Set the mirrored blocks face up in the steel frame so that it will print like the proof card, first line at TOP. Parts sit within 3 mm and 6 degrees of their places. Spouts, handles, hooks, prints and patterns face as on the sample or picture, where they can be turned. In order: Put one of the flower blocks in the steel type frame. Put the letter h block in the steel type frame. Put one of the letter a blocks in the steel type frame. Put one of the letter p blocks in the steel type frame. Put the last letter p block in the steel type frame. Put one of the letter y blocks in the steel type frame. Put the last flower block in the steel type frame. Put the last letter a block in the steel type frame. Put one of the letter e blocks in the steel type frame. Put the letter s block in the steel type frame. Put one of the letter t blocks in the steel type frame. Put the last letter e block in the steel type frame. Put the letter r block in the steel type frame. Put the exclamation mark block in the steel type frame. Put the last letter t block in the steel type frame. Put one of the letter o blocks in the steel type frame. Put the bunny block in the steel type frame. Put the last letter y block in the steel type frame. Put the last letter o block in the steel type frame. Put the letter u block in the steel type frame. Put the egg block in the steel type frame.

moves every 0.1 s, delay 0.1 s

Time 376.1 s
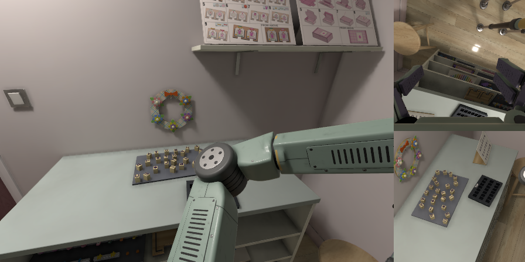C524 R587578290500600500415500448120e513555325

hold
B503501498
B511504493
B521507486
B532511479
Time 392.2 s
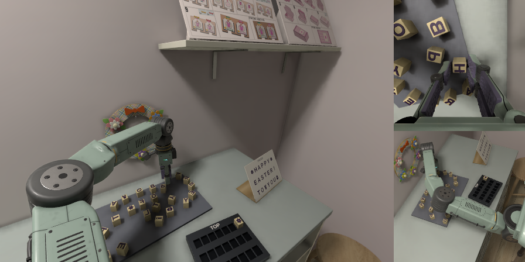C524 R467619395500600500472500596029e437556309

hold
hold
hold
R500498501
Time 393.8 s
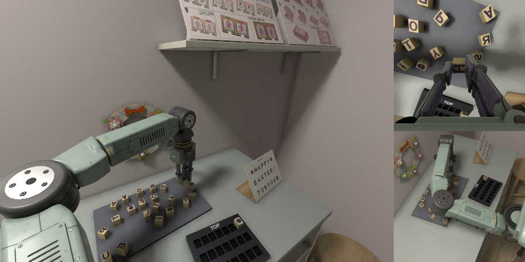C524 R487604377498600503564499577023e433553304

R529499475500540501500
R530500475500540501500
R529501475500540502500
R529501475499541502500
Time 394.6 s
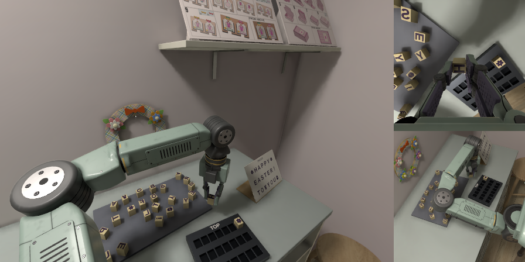C524 R512605355497600505594504465023e436556308

R527507476499537502500
R524509480499533502500
R518511485499525502500
R510511491500515501500
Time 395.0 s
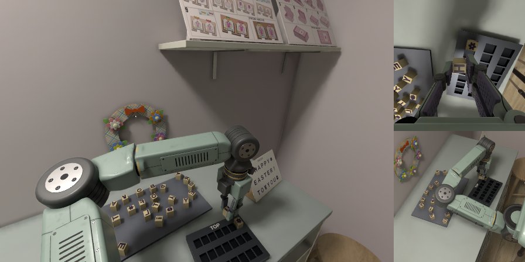C524 R526608343497600507554507416023e442557313

R505507495500508500500
hold
hold
hold
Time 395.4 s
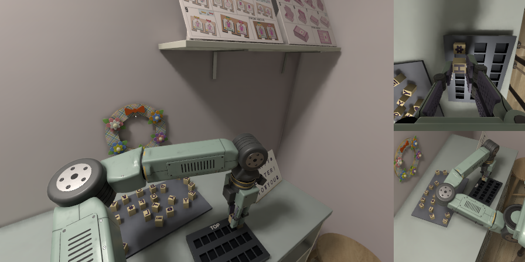C524 R529611340497600507541508409023e443559315

R500506500
R500511500
R500513501
R500512500
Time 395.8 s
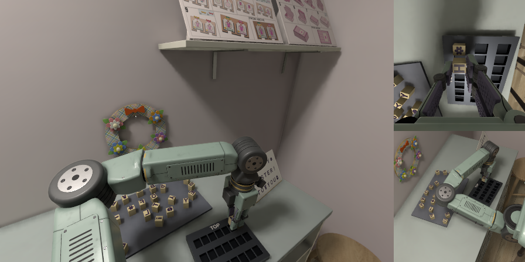C524 R529614340497600507541508409023e443560315

R500510500
R500509500
R500508501496500498500
R499506502493500497500
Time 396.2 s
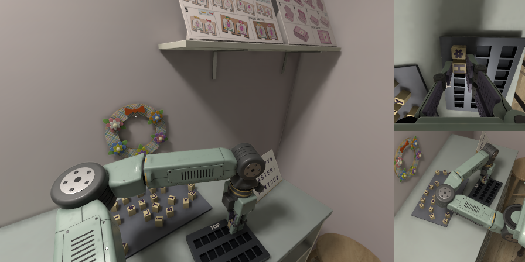C524 R529618340497600507541508409023e443562316

R499503502495500498500
hold
hold
hold
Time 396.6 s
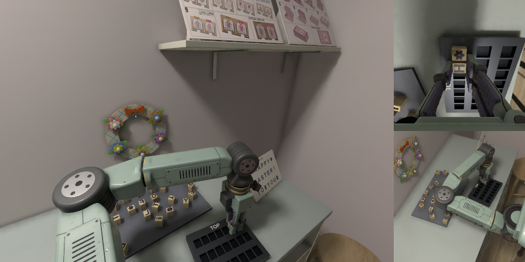C524 R529620341500600500541500409023e442565316

R500500500500500500510
R500500500500500500507
hold
hold
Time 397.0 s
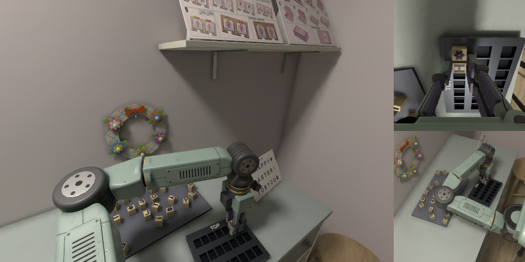C524 R529620341500600500541500409030e442565316

R500495500
R499486501
R493480509500508500500
R483479522500521500500
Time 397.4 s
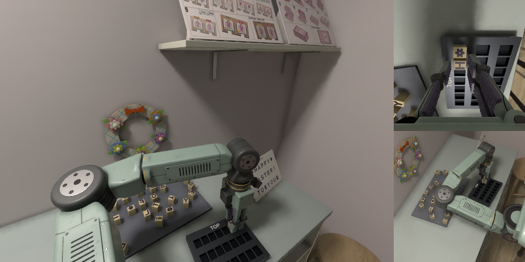C524 R528616342500600500540500408031e442564316

R474482532500532500500
R470489537500537500500e491499493
R468493540500539500500e493497494
R467495540500540500500e495502497
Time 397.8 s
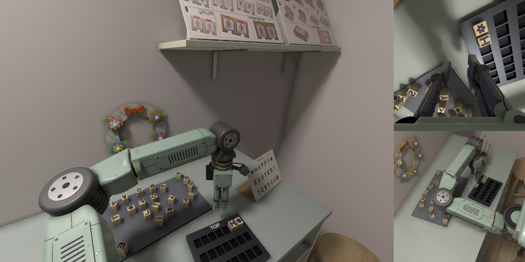C524 R517609356500600500492500400031e439563313

R467497540500540500500e498494497
R468499540501539500500e499496498
R468499541502540500500e502502502
R468501541501540500500e505508506
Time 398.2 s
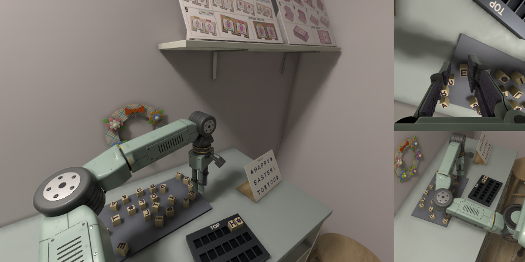C524 R502607374501600499438500422031e438563312

R468502541501540501500
R468504540501541501500
R469506539501539500500
R470508538501537500500
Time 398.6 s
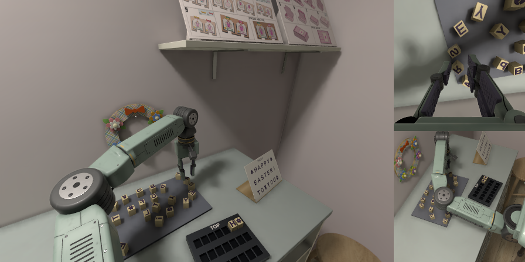C524 R488609391500600499404500471031e441566315

R476510531501530501500
R485511521501521501500
R492509511501512501500
R497505504
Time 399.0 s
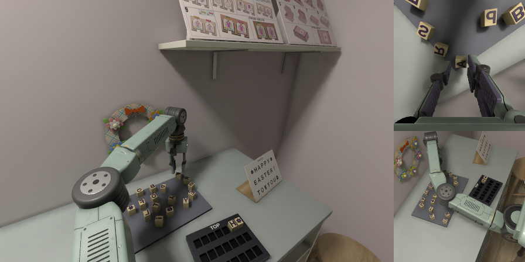C524 R479613403500600499401501510031e447568320

hold
R501500500501500500500
hold
hold
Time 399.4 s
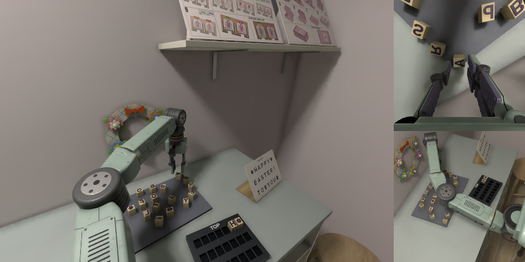C524 R478613403500600500401500512031e447569320

R500507501
R500513501
R500515500
R500511500
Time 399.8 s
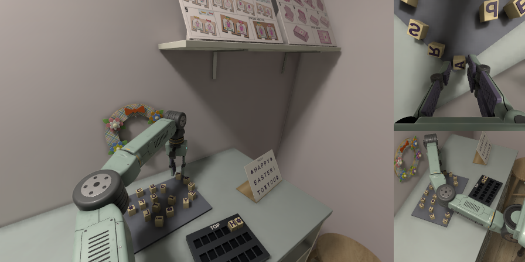C524 R478617403500600500401500512031e447570320

R500506500
R500503500500500500469
hold
hold
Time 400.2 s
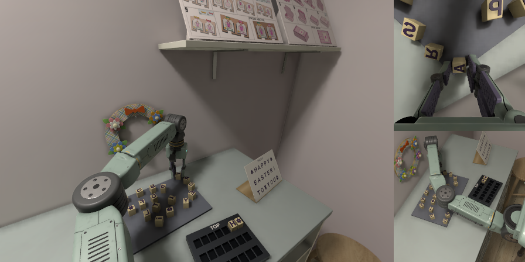C524 R478620403500600500401500512028e446572320

hold
hold
hold
R500498500
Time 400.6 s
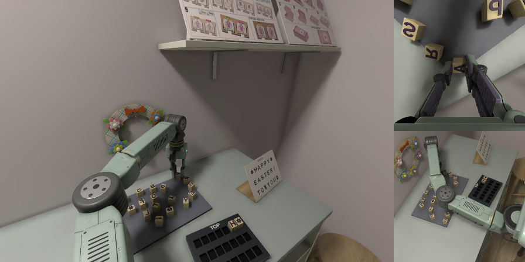C524 R478620403500600500401500512024e446572320

R500490500
R502480498500498500500
R509472488500488500500
R516470477501478500500
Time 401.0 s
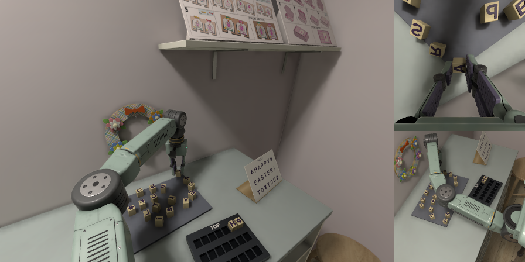C524 R479614402500600500400500508023e447570320

R523478466501469500500
R528486459501462500500
R529493457500460499500
R530495456500459499500
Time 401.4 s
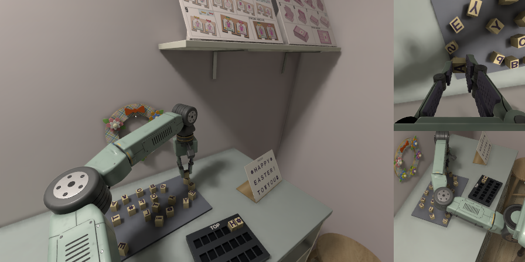C524 R490605387499600503408500460023e440564314

R530498456500459499500
R530499456501459499500
R530500456501459498500
R530502456501460498500
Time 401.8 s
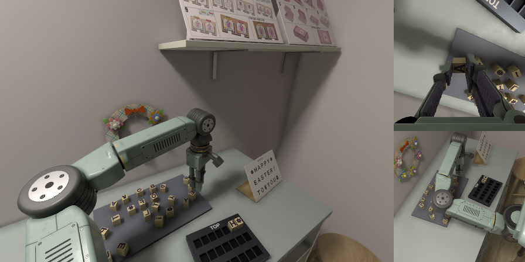C524 R503604368498600505449503414023e435559309

R530503456502459498500
R530505456502459498500
R529508458501461498500e506489500
R527510462501465498500e506504507
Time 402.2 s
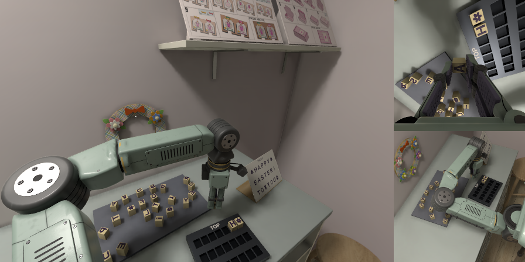C524 R516606349497600507508507401023e436552306

R520512472501474498500e505508508
R512513483500484498500
R506508492500492499500
hold
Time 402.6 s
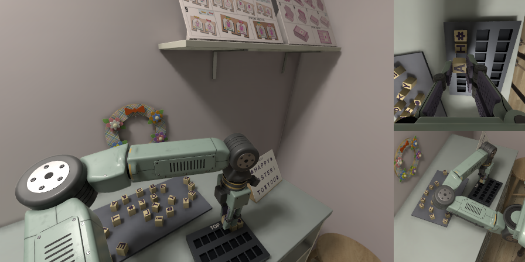C524 R523611338497600507541508409023e438553309

R500501500
hold
R500501500
R500505500
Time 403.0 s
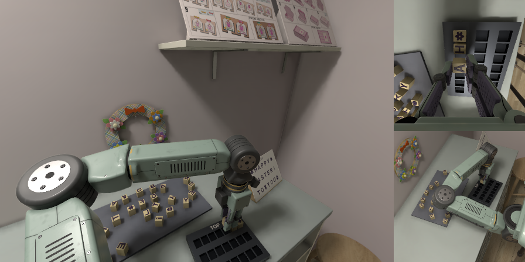C524 R523611338497600507541508409023e438553309

R500511500
R501512500
R501511500
R500510500
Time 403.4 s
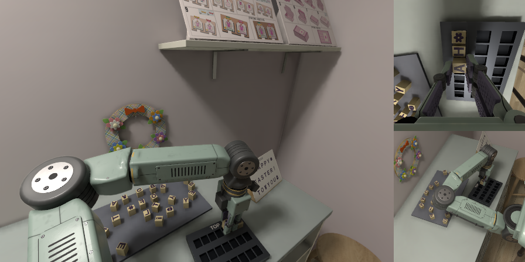C524 R523615338497600507541508409023e438554309

R500510500499501499500
R499508501496501498500
R499506502493500497500
R499503502
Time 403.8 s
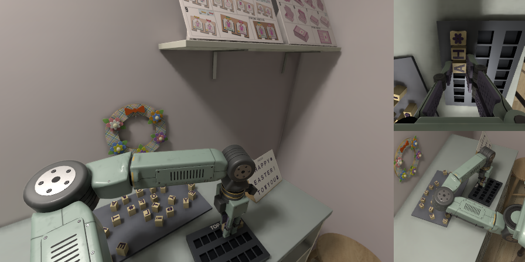C524 R523619338499600503541503409023e438557310

R500501501499500499500
hold
hold
R500500500500500500510
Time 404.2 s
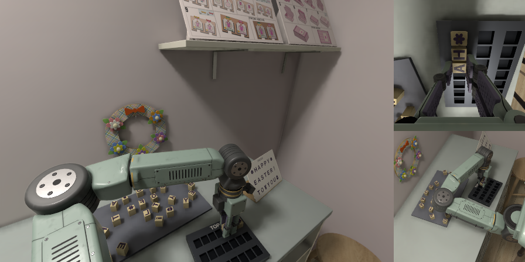C524 R523620338500600500541500409023e437559310

R500500500500500500507
hold
hold
R500495500
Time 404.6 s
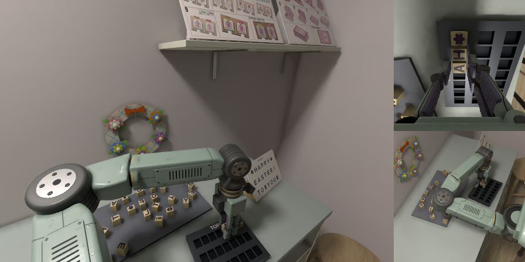C524 R523620338500600500541500409031e437559310

R499485500
R487480500500496500500
R467479499500490500500
R451483498500486500500
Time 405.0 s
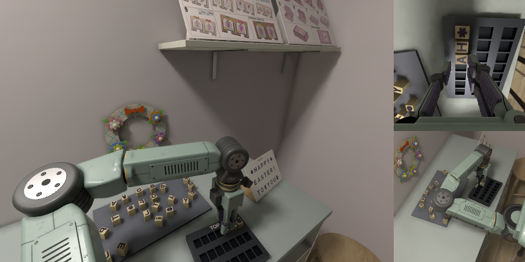C524 R519613338500600500545500411031e435557308

R443488498500484500500
R439493498499483500500
R439495498499483500500
R438497498500483501500e472507456
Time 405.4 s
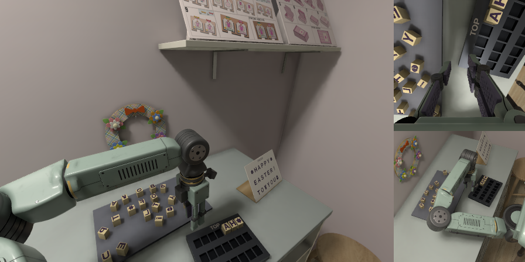C524 R493608338501600500565500424031e420556290

R437498498500483501500
R438500498499482501500
R437501498499482501500
R437502498500483501500
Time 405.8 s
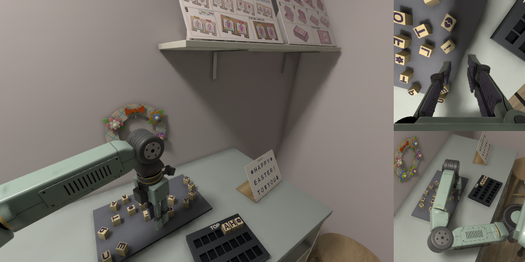C524 R466608336500600500583499444031e409559271

R437503498500483501500
R440505498500483501500
R445508498500484501500
R454510499500487501500
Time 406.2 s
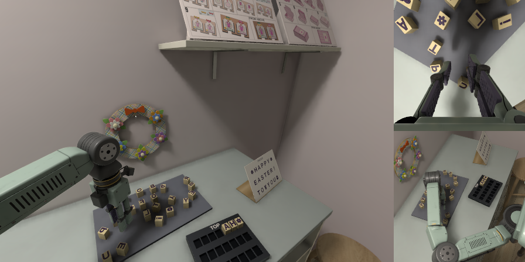C524 R439609336500600500595500468031e404561255

R469511499500491500500
R484509500
R494504500500499501500
hold
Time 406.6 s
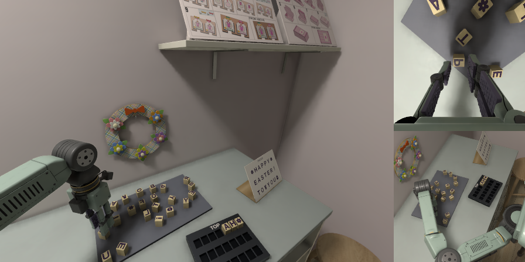C524 R427613335501600500598499478031e403564249

hold
R501500501
hold
hold
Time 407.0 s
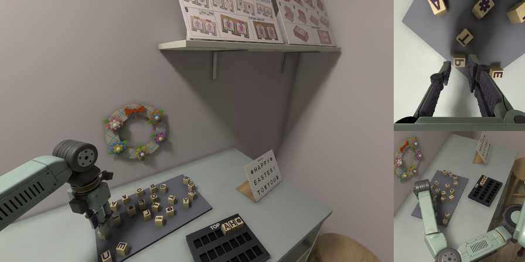C524 R427613335500600500598500479031e403564249

R501500500
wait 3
R500506500
R500513500500501500500
R499515500
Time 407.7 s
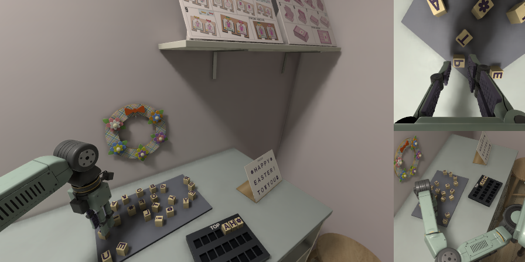C524 R427614335500600500598500479031e402564249

R499512500
R500507500
R500502500500500500469
hold
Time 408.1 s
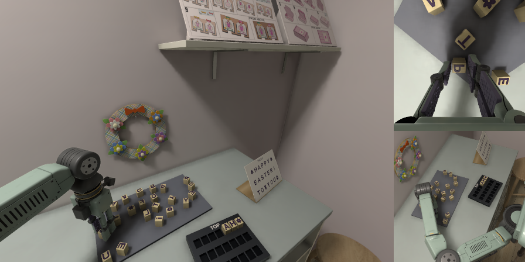C524 R427619335500600500597500478031e402567249

R500500500
hold
hold
hold
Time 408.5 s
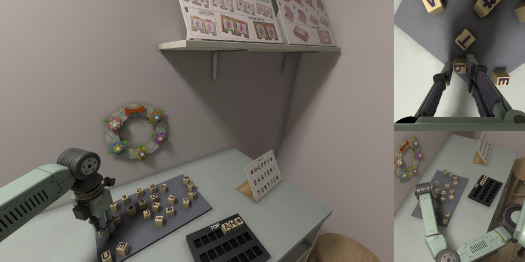C524 R427619335500600500597500478024e402567249

R500499500
R500491500
R502481500500501500500
R515473500501504500500
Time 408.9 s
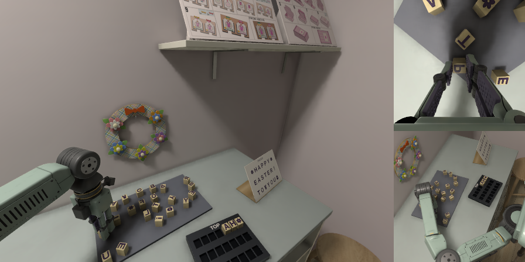C524 R427618335500600500597500478023e402566249

R530470500501509500500
R545478500501513501500
R556487501500516501500
R561492501500518501500
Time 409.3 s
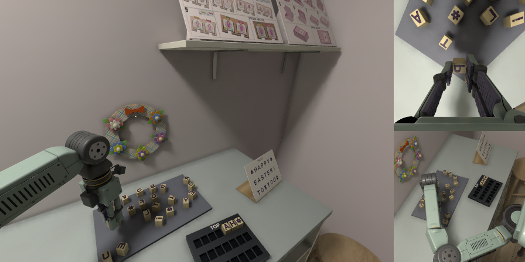C524 R436607335500600501595501469023e404560253

R562495500501518500500e508497532
R563497500501518500500
R561499500501518500500
R562500500501518500500
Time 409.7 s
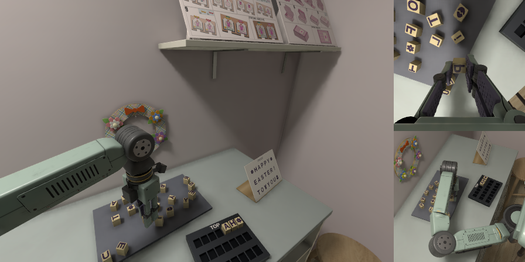C524 R466604335498600503581503442023e408556267

R561502500501517500500
R561504500501518501500
R560505500501518501500
R556507500501516501500
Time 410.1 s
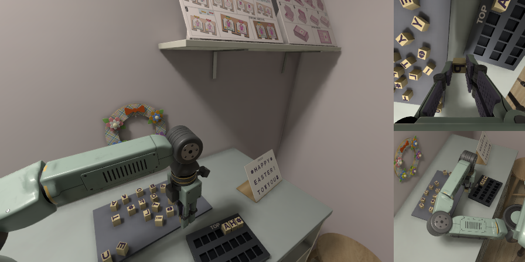C524 R490604335497600505565505424023e418552286

R550510500501514500500
R537512501501511500500
R521512501500507500500
R509508500
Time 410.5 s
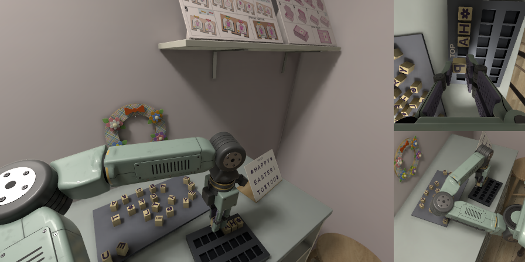C524 R515609335496600507543508410023e432550302

hold
R500500500
hold
R500501500
